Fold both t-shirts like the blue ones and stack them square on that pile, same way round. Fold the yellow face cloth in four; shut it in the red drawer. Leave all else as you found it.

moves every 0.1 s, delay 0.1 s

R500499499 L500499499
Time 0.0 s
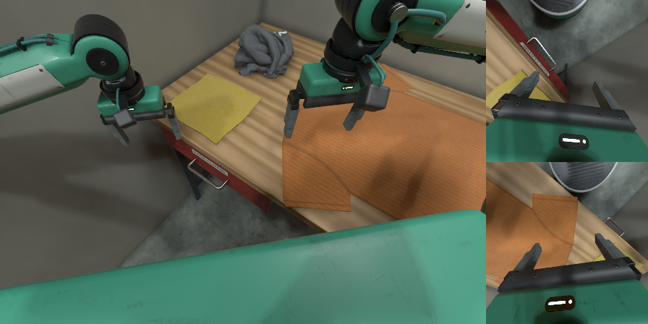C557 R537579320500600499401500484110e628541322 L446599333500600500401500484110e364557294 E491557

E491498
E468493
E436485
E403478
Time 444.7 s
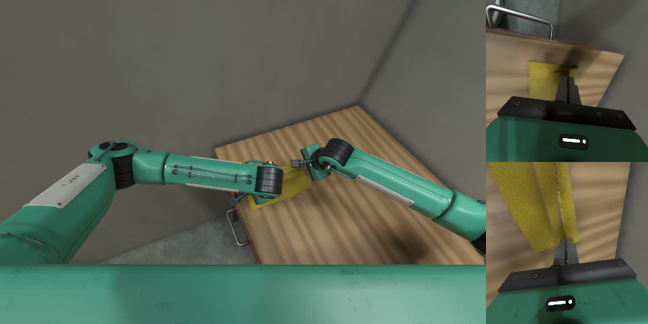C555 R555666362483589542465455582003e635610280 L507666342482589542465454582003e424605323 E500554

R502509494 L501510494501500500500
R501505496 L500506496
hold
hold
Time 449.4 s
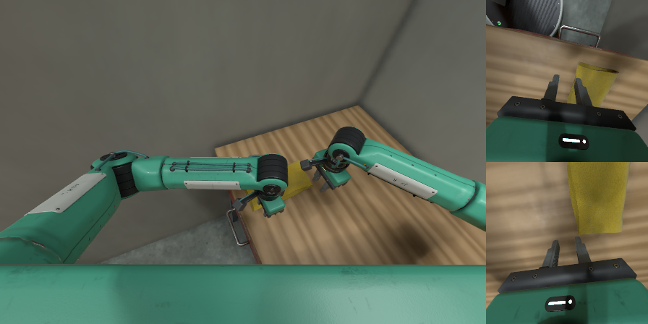C555 R565658339498600503461496592032e639602282 L516658319499600504461496592032e424611319 E500554

R499497502500504500503 L491498496500504500500
R499497502500507500505 L487497494500506499500
R499497504500509500500 L483495492501508498500
R499497506500511500504 L479495490501510498500
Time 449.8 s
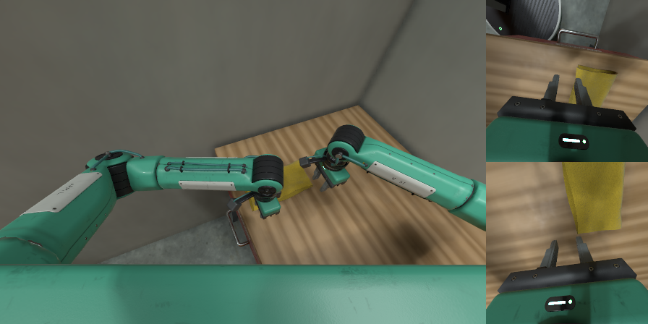C555 R565657340499600503467497594037e639602283 L513657318499600504466496594032e421610319 E500554

R499496507499514500500 L475495489500511498500
R499497507499515500504 L473495488500513498500
R498497508499515499500 L472496487501514498500
R498497508500516499503 L472496487501513498500
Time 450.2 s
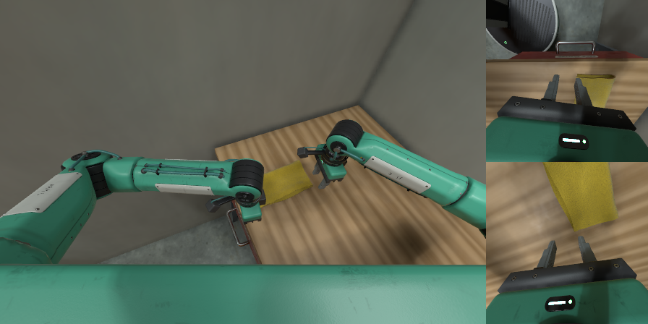C555 R565656344499600502489498599045e636604285 L501655313504600504486496599032e405607316 E500554

R498498508500516500500 L473496488500513498500
R497499508499516500503 L474497489500514498500
R496499508499516500500 L474499489501515498500
R496499508500517500500 L475499489502515498500
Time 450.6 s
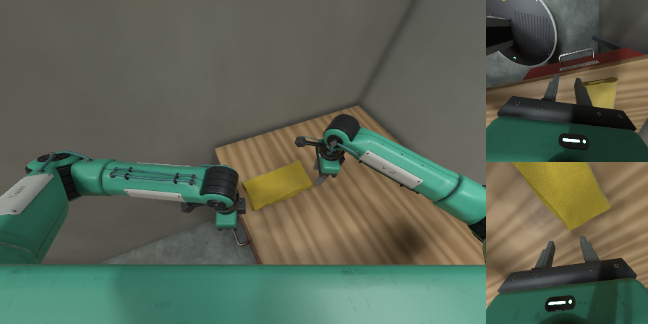C555 R564656348500600500514500599051e633606288 L490654308508600504507495600032e392603312 E500554

R495500508500518500500 L475500490504515497500
R495501509499517501504 L475500491505515497500
R495502509499517501500 L476501491504516497500e469484484
R495503510499518501500 L477501492504517497500
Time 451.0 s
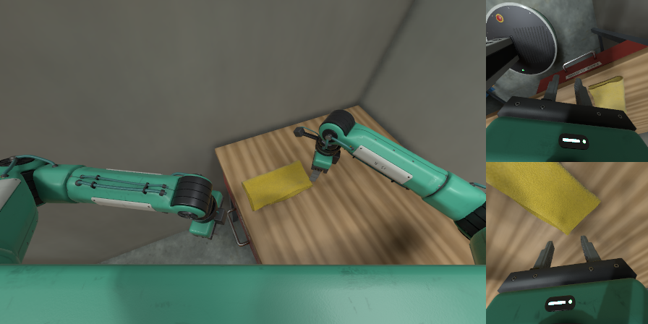C555 R562657352499600499540501592055e629609290 L479654304514599507530489595032e378597305 E500554

R496504510500518501500 L477501493505516497500
R495504509500517501503e488511503 L477501493505516497500
R496504508499518501500 L477502493505516497500
R495505507499518501500 L478502493505516497500
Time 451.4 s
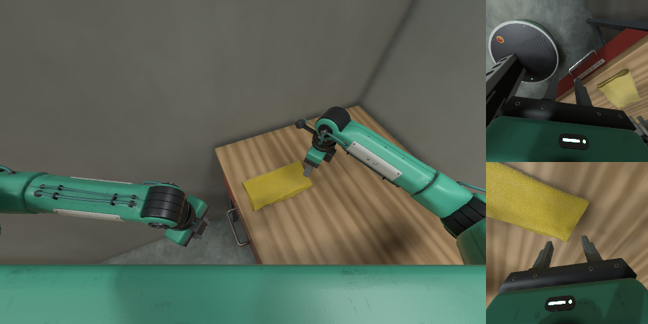C555 R560658357497600498564503577058e625613291 L469655301521597510552480583032e364590294 E500554

R497505507500517500500 L478503493505516497500
R497505506500515501500 L478503493505515497500
R497506504499512501500 L478504492506514497500
R497507503499510501500 L479504493507513497500
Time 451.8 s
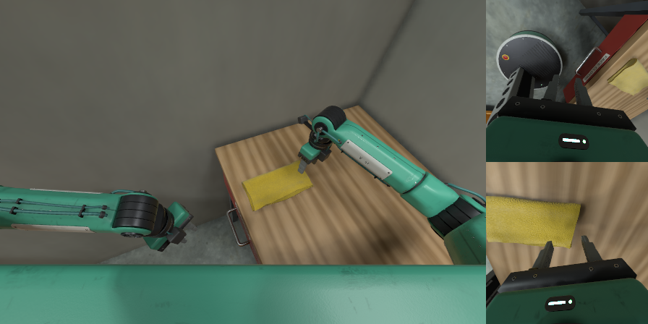C555 R559661360495600498581505559058e622616292 L459657298528595512569472567032e353583281 E500554

R498507504500509501500 L479505493506513497500
R498507503500509501500 L479507493506513497500
R498507502499508500500 L481507494506511498500
R499506502499506500500 L484506494505510498500
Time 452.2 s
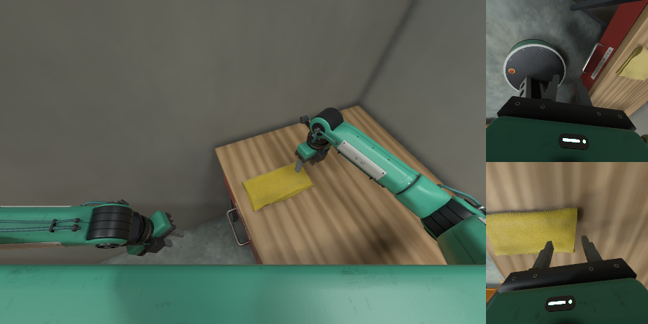C555 R557665362494600497588507547058e619618292 L450660295534593515579463548032e345576267 E500554

R499505502500505501500 L488504496504508498500
R500504501500504501500 L491503497503506499500
R500502499500503500500 L494502497502504499500
R500501499 L496502498502502500500
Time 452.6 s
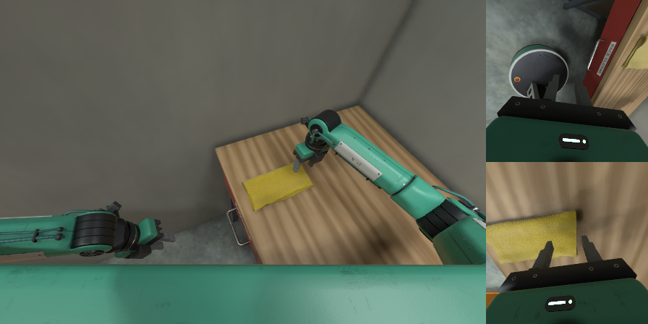C555 R557667363493600497591508540058e618619292 L444661294538591516583459537032e343572261 E500554

L499501498501501500500
hold
hold
hold
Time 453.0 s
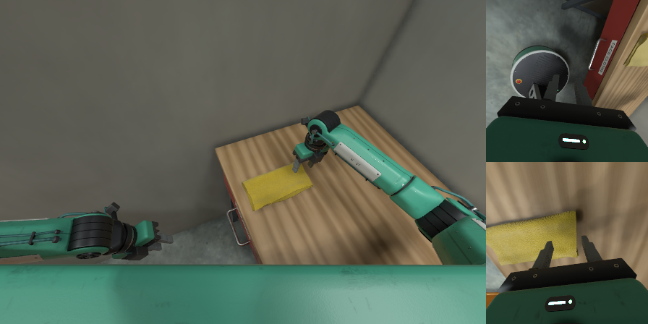C555 R557667363493600497592508540058e618619292 L444662294539591516584458535032e343572260 E500554

hold
R501499499 L502499499
R502500499
hold
hold
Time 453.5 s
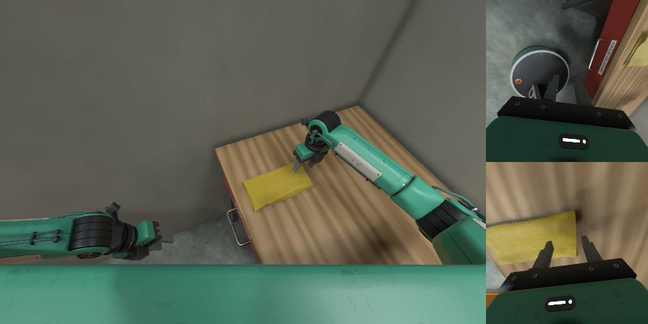C555 R557668363493600497592508540058e618619292 L444662294539591516584458535032e343572260 E500554

hold
R500501499
R500504499
R501508499
R501510499
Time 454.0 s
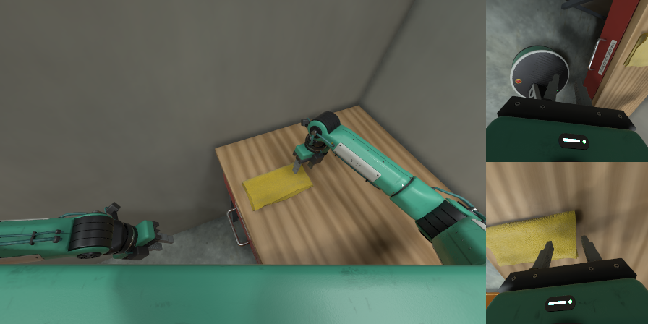C555 R557670363493600497591507540058e618620291 L444662294539591516584458535032e343572261 E500554

R501511499500501501500
R501511499
R501508499
R501506499500500500500
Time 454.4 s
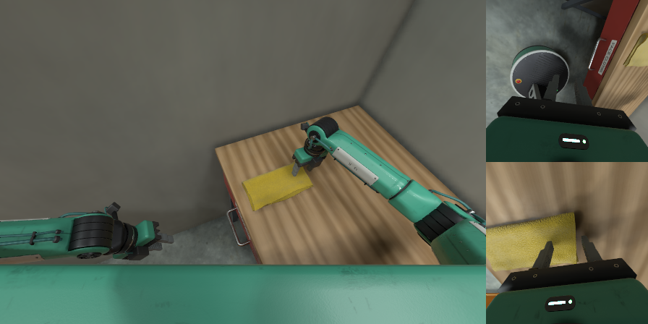C555 R557674363492600497592508539058e618621290 L444662294539591516584458535032e343572261 E500554

hold
R500500500
hold
hold
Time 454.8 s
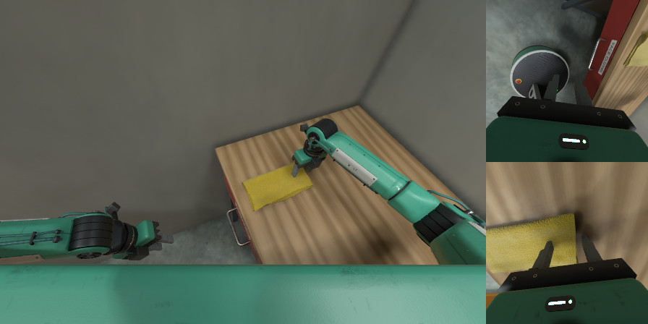C555 R557675363492600497592508539058e617621290 L444662294539591516584458535032e343572261 E500554

hold
R500501499
R500503499
R500503499
R500503499
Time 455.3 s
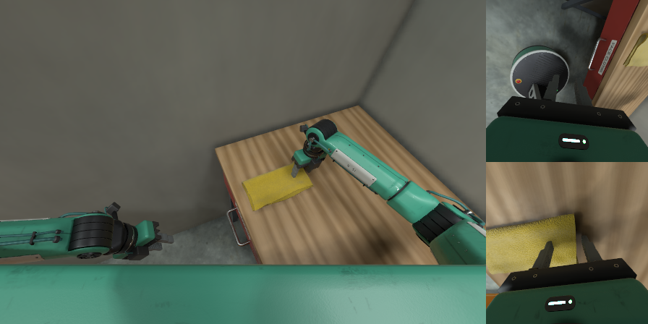C555 R557676363492600497592508539058e617621290 L444662294539591516584458535032e343572261 E500554

R500504498
R500503498500499500495
R499503498
R499503498500500500495
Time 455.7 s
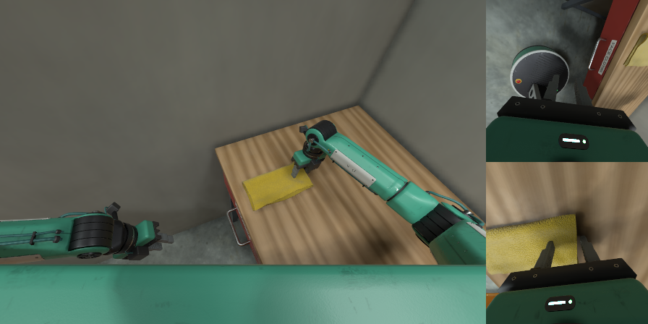C555 R557677363492600497591509540053e617622290 L444662294539591516584458535032e343572261 E500554

R498503498
R498503498499500500496
R497503497499500501500 L501499499
R498503497500500501495
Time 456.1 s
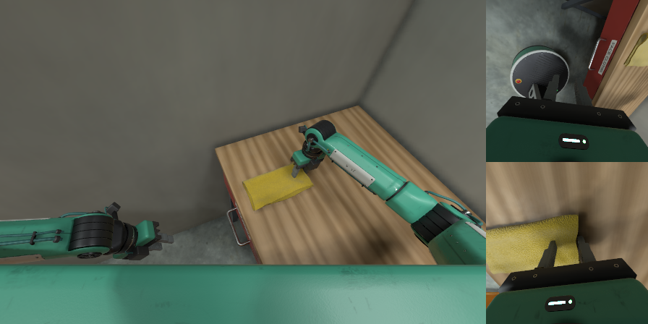C555 R556677363491599496591510539044e617622291 L444662294539591516584458535032e343572261 E500554

R497503497500500501500
R497503497499500501495
R497503497499500501500
R498503497499500501495
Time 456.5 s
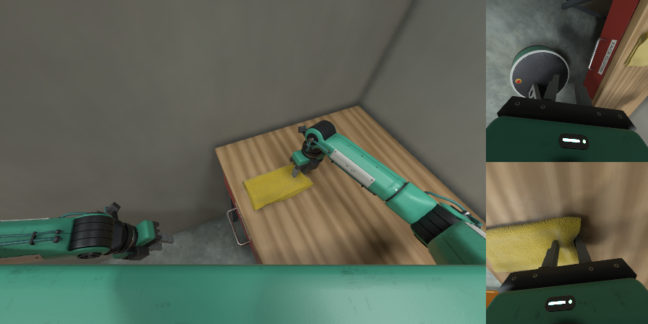C555 R555677362489599495591512539034e616622290 L444662294539591516584458535032e343572261 E500554

R497503497499500501500
R497503497499500501496
R497503497499500502500
R498503497499500503495
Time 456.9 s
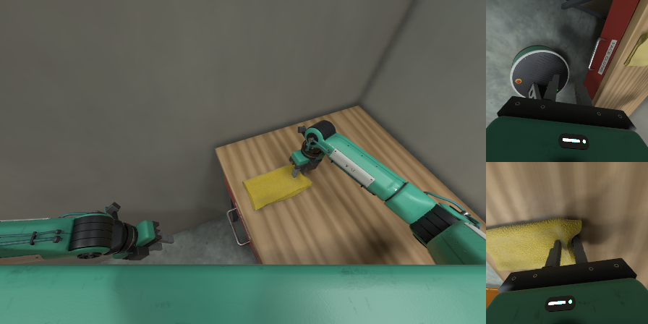C555 R554677362486599494591515539024e616623290 L444662294539591516584458535032e343572261 E500554

R497503496499500503500
R498503497499500502495
R497503497498500502500
R498503497498500502492
